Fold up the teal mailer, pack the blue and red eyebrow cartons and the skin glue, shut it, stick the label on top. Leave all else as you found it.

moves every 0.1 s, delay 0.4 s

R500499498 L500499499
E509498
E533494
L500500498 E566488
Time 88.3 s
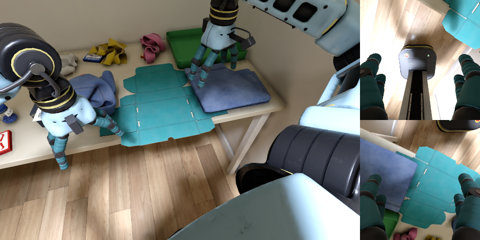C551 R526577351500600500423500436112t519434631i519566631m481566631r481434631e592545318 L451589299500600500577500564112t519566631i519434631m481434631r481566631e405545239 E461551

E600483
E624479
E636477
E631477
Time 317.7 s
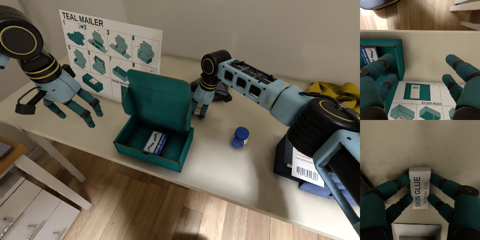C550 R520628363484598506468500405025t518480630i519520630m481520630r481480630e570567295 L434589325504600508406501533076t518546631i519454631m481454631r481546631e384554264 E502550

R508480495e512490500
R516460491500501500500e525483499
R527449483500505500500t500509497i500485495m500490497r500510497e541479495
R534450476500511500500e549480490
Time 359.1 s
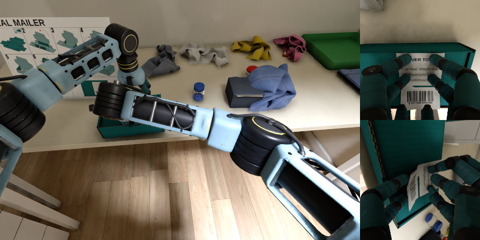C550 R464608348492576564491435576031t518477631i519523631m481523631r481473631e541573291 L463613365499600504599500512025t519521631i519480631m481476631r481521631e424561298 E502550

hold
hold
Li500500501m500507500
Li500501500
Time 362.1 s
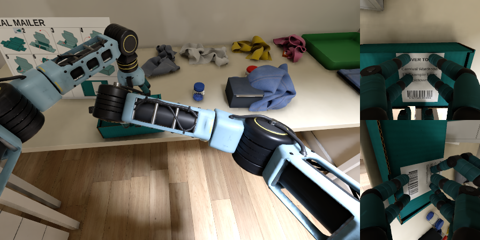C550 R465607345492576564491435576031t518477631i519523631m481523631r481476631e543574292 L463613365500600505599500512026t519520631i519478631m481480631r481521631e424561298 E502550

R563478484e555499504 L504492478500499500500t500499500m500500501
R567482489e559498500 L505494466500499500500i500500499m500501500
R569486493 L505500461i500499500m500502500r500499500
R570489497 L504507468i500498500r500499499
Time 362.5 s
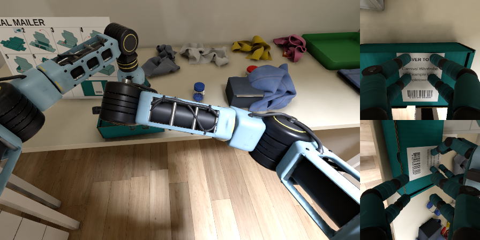C550 R477597335491576564491435576031t518477631i519523631m481523631r481476631e556574293 L464612364500600504599500513026t519522631i519480632m481477631r481521632e424561297 E502550

R571491500t500498500i500502500m500502500r500499500 L503513481
R557493500t500486500i500514500m500514500r500487500 L501512492
R535496500t500481500i500519500m500519500r500481500 L501508497
hold
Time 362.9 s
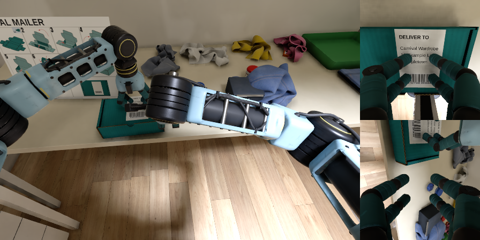C550 R499592333491576564491435576031t518477631i519523631m481523631r481476631e576574292 L465611354500600505599500514025t519521631i519480631m481478632r481521632e415562294 E502550

L500507498
hold
Lr500501500
Lt499501500
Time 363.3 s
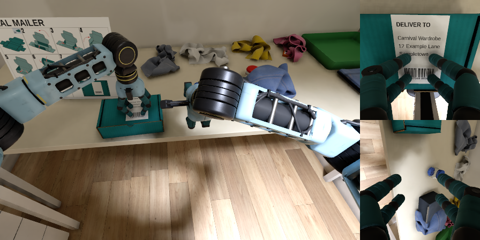C550 R513590333492576564491435576063t518460631i519539631m481539631r481461631e588575288 L465613352499600504599500513025t519520631i519479631m481479631r481520631e414563293 E502550

Lm500501500
Lr500501501
Lr500501501
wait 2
L500502498
L500494498t500503501i500498501m500499501r500503501
L498479498t500516500i500484500m500485501r500517501
L494461496t501519500i500481500m500483500r500520500e495482500
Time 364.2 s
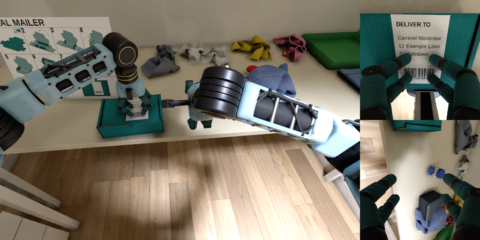C550 R514590333492576564491436576069t518457631i519542631m481542631r481457631e589575288 L465613352500600504599500513025t518521631i519479631m481479631r481521631e414563293 E502550

L482454491t501511500i500488500m500488500r500512500
L468460484t500502500i500496500r500503500
L455470480t500498500m500499500r500499500
R500500499 L448477477
L446479476
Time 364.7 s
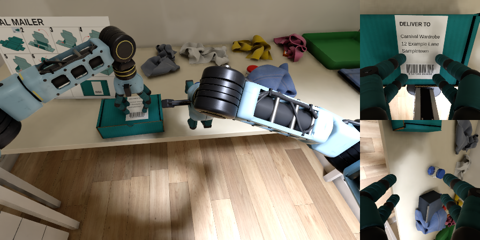C550 R514590333492577564491436576069t518457631i519542631m481542631r481457631e589575288 L464605351500600504599500514055t519537631i519465631m481467632r481535632e412559292 E502550

L446480476
L446480475
L446480476
L457484480
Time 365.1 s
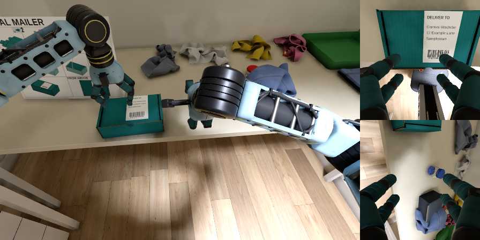C550 R514590333492577564491436576069t518457631i519542631m481542631r481457631e589575288 L450595345500600504599499514056t519536631i519464631m481464631r481536632e399556284 E502550

L474490488
hold
hold
hold
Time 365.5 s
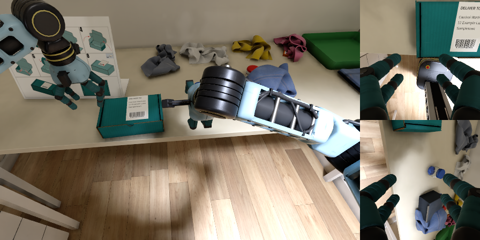C550 R514590333492577564491436576069t518457631i519542631m481542631r481457631e589575288 L432588337500600505599499514056t519536631i519464631m481464631r481536632e389554273 E502550

hold
hold
hold
hold
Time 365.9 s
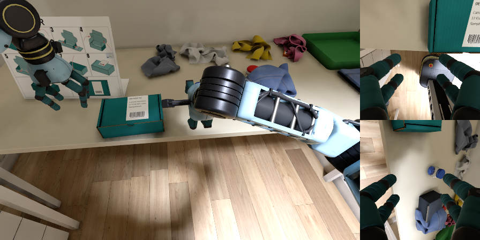C550 R514590333492577564491436576069t518457631i519542631m481542631r481457631e589575288 L427587335500600504599500514056t519536631i519464631m481464631r481536632e388554271 E502550

R501499498 L502499499
hold
hold
hold
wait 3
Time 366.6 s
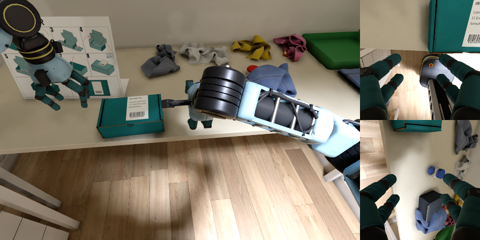C550 R514590333492576564491436576069t518457631i519542631m481542631r481457631e589575288 L427587335500600504599500514056t519536631i519464631m481464631r481536632e388554271 E502550

hold
hold
hold
hold
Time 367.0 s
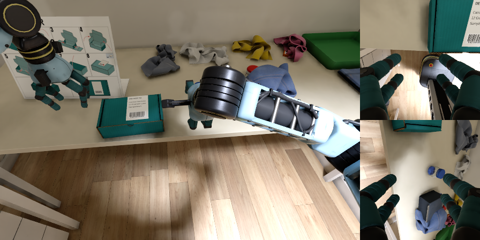C550 R514590333492577564491436576069t518457631i519542631m481542631r481457631e589575288 L427587335500600504599500514056t519536631i519464631m481464631r481536632e388554271 E502550

hold
hold
hold
hold
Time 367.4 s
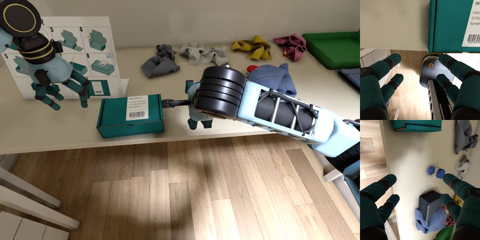C550 R514590333492577564491436576069t518457631i519542631m481542631r481457631e589575288 L427587335500600504599500514056t519536631i519464631m481464631r481536632e388554271 E502550

done
